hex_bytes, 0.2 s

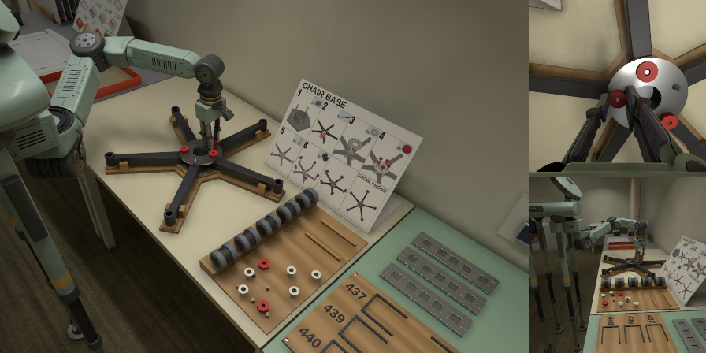R -129 749 1028, 0 100 1, -63 0 -78, 26. Base. Camera 828, 4 66 75, 100 -6 0

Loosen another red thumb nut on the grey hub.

80080580081881065EFF4800800800
